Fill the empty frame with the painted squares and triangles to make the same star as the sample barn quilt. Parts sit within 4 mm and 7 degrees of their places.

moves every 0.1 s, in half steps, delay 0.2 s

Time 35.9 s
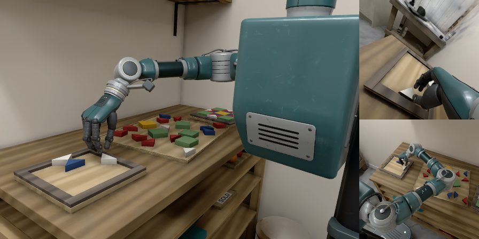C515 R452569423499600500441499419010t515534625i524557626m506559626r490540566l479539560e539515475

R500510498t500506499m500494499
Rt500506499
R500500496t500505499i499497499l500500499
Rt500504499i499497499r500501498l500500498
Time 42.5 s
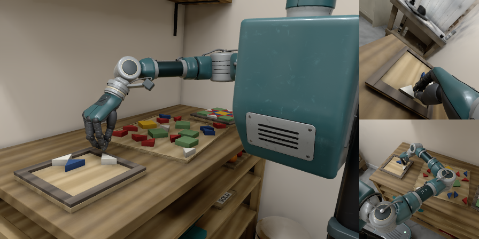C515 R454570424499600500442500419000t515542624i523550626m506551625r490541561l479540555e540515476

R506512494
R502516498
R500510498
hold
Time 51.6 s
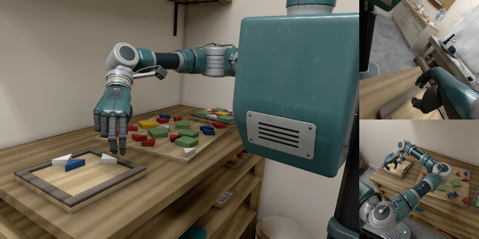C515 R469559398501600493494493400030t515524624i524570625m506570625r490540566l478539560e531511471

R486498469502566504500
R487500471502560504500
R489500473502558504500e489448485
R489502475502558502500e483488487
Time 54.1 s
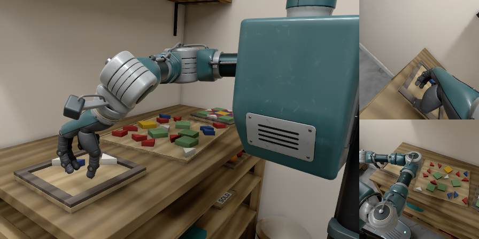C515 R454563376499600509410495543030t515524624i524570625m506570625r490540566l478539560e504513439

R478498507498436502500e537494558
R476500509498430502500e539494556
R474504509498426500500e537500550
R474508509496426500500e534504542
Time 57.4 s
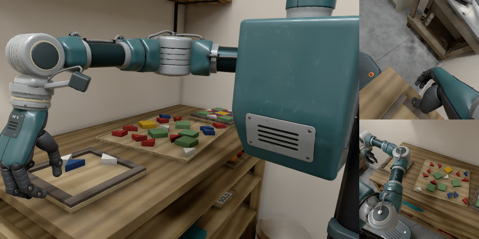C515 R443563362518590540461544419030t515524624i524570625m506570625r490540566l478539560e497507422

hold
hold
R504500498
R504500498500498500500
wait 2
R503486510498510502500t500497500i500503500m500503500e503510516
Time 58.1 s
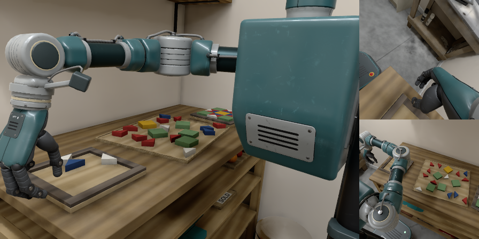C515 R443564362518590541461544419030t515524624i524570625m506570625r490540566l478539560e497507422

R505476522496524504500
R506478536494536504500t500497500
R508484546492546506500
R509490557490558507500
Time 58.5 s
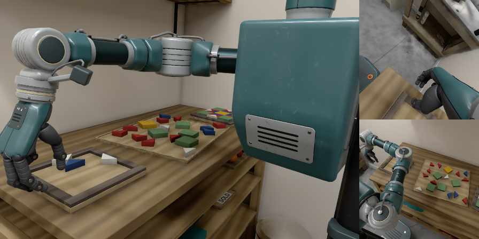C515 R444561365521591537451542423035t515522624i524572625m506572625r490540566l478539560e498508426

R511494563489564511500
R511498565491566512500e538492572
R511500565493566512500e541488566
R511502563495566514500
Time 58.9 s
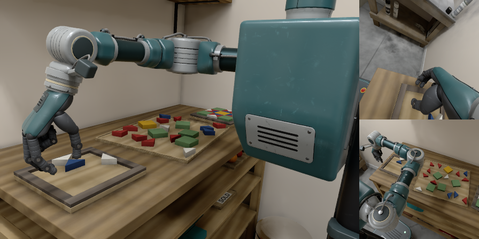C515 R446559379527595516417532454036t515521624i524572625m506572625r490540566l478539560e507507444

R513504563497568514500
R513504561497568514500
R513506561499566514500
R513508561501566514500
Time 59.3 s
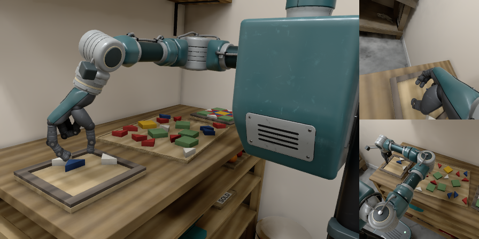C515 R448560391523597503403523494036t515521624i524572625m506572625r490540566l478539560e513505454

R511508559503568514500e517496517
R511512559505568512500e509496511
R513512559507566512500e508502508
R513516557509566511500e500506500
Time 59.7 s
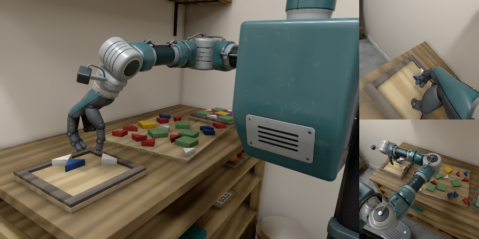C515 R450562404511599495410512542036t515521624i524572625m506572625r490540566l478539560e519505460

R511522555510566509500
R508520546510556509500
R508520536510546507500
R507520524508532502500
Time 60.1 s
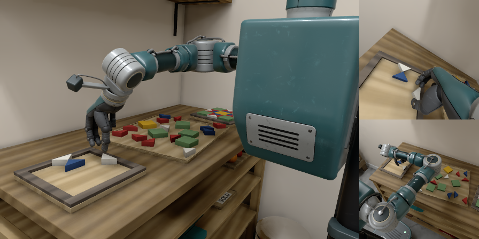C515 R453566417501600498440502580036t515521624i524572625m506573625r490540566l478539560e520507461

R503520516504520500500
R502512506502510500500
hold
hold
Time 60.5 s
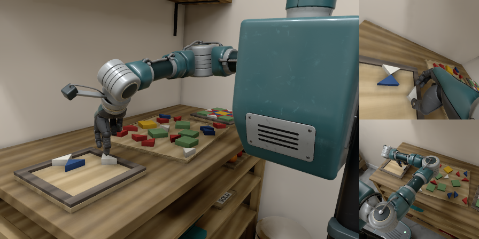C515 R454570423499600503459497591036t515521624i524572625m506573625r490540566l478539560e518510460

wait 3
R498500498
hold
hold
R500498498
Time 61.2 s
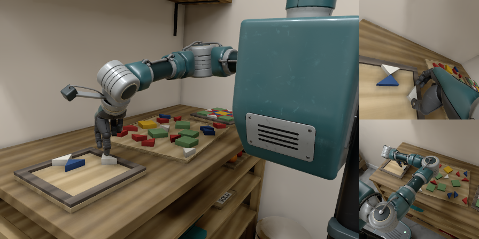C515 R453570423499600503459497591036t515521624i524572625m506573625r490540566l478539560e518510459

hold
R500500498
R502508498
R502516498e500502500
R502518498
R500516498
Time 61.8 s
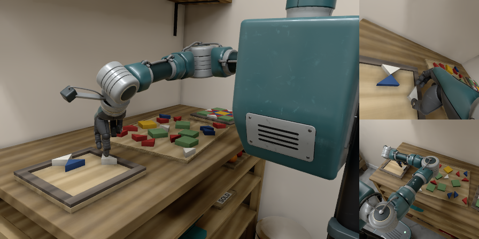C515 R453571423500600503459497591036t515521624i524572625m506573625r490540566l478539560e518511459

R500516498
R502514498
R502508496
hold
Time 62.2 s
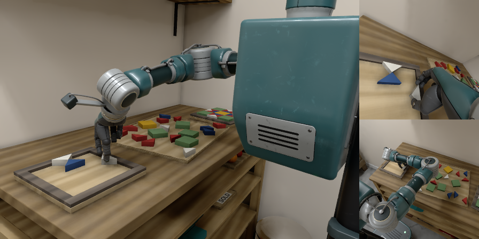C515 R454575423500600503459497591036t515521624i524572625m506573625r490540566l478539560e518513459

hold
hold
Rt500506500i500494500m500495500
Rt500511500i500489500m500489500
Rt500511500i500489500m500489500
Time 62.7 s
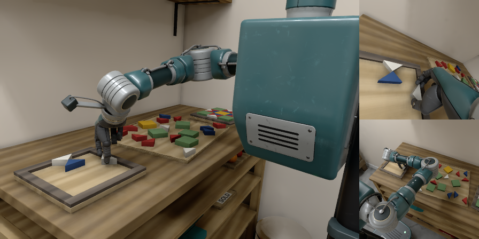C515 R454576423500600503459497591036t515521624i524572625m506572625r490540566l478539560e518513459

Rt501503499i499501499m500501499r500500499l501500499
Ri499504499m500502498r500500497l501501498
Rl501500497
Rt500501499m500499499r500500497
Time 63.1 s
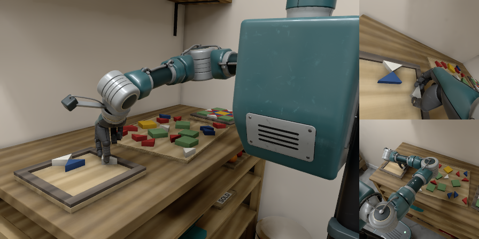C515 R454575423499600503459497591027t515526625i524566625m506569626r490540565l479539559e518513459

Rt500503500i500498500m500497500r500501498l500500498
Rr500501498
Rl500501499
R502498500
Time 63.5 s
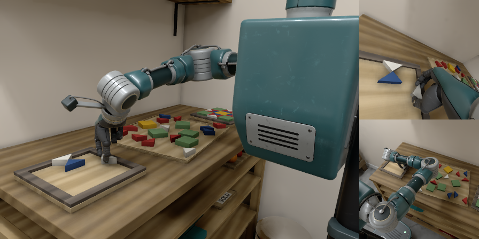C515 R454576423500600503459497591027t515527624i524568625m506570625r490541562l479539556e518513459

Rt500504499
R504498500500498502500i499498500m500497499
hold
hold
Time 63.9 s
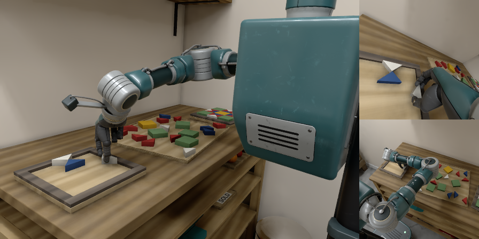C515 R454575423500600503459497591027t515527624i524567625m506569625r490541561l479540555e518513459

R500500498
hold
hold
Rt500502500i500499500m501498500
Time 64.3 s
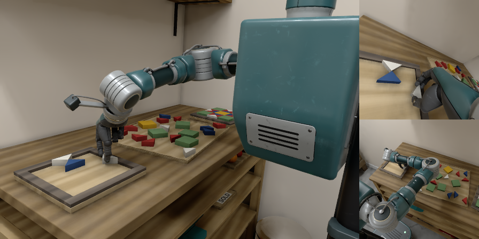C515 R454575423499600503458497591026t515527624i524567625m506569625r490541561l479540555e519513460

Rt500499500i500502500m501500500r500500502l500500501
Rt500495500i500504500m500503500r499500503l500499503
Rt500495500i500505500l500499504
R500500498t500495500i500505500m500503500r500500502
Rt500498500r500500502
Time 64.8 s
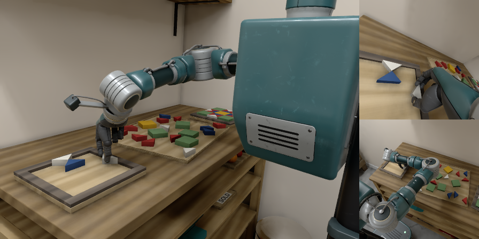C515 R454575423499600503458497591031t515524624i524570625m506571625r490541563l479539557e519513460

Ri500501500
Rr500499501
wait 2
R500480498t500496500i500503500m500503500
R502460500
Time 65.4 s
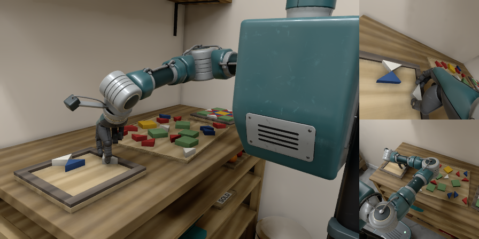C515 R454576423499600503458497591037t515521624i524573626m506573625r490540566l479539560e519513460

R505454510t500497500m500503500
R509460526
R513466555502498500500
R520474581502496500500e561472551
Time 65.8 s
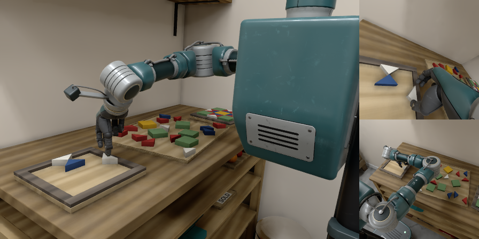C515 R455569424499600503458497591043t515517624i524576626m506576625r490540566l479539560e520510461

R527480602500494500500e579472558
R530482614500494498500
R532486620500494498500
R530490620500494500500
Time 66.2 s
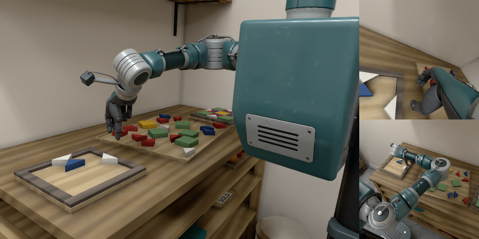C515 R458563441498600503455496589044t515517624i524576626m506576625r490540566l479539560e532504471

R530494618502494500500e590492537
R530496618502494500500
R528496620
R530498620500496500500
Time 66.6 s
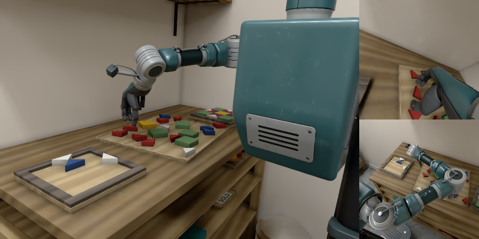C515 R466561471499600503451497587044t515517624i524576626m506576625r490540566l479539560e556502482

R530498618502494500500e562500511
R530500618502494500500
R530502618502494500500
R530506618500494500500
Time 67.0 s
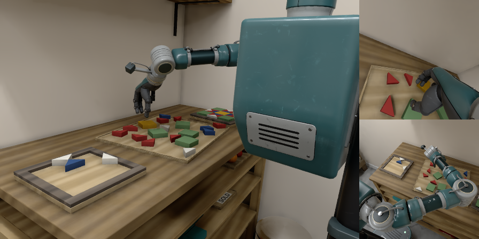C515 R472561494499600503448497585044t515517624i524576626m506577625r490540566l479539560e567503484

R530510620500494502500e526508501
R530512618502494502500
R530514616502496500500
R528520612500496500500
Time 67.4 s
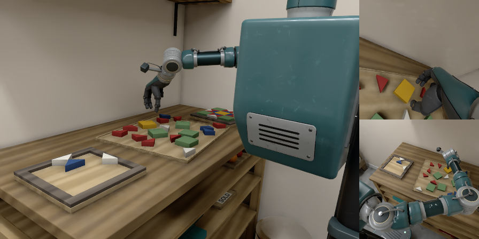C515 R479562520499600502444497583044t515517624i524576626m506577625r490540566l479539560e575505485

R525524595502494500500
R520526575502496500500
R512524549e474514497
R507522524
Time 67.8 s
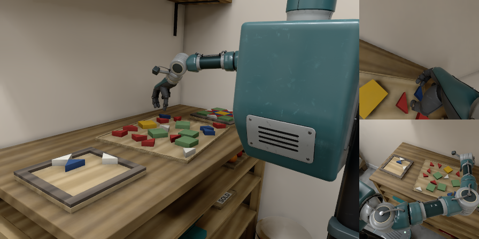C515 R486567547498600503440497580044t515517624i524576626m506577625r490540566l479539560e572510485

R504512508502498500500
R502504500
hold
hold
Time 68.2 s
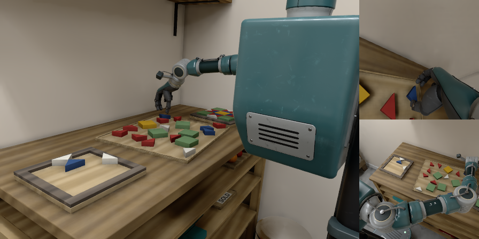C515 R487571553498600503439497579044t515517624i524576626m506577625r490540566l479539560e570511485

hold
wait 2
R500496494
hold
hold
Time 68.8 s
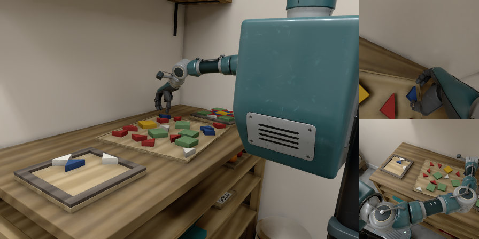C515 R487571553498600503439496579044t515517624i524576626m506577625r490540566l479539560e570511485

hold
R500510496
R500520496498500500500
R500522496
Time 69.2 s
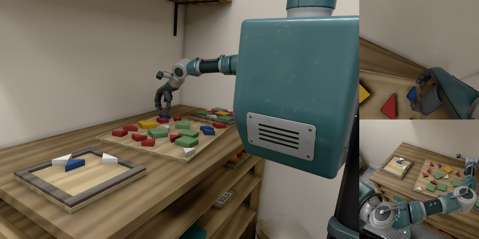C515 R487571553498600503439496579044t515517624i524576626m506577625r490540566l479539560e571511485

R500518498
R500514496
R500510496
R500504496
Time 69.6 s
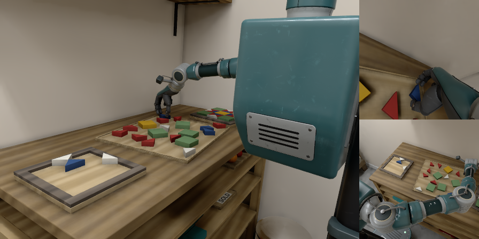C515 R487576553498600502439497579044t515517624i524576626m506577625r490540566l479539560e570513485

hold
hold
Rt500506500i500494500m500494500
Rt500512500i500488500m500489500
Rt500512500i500487500m500488500
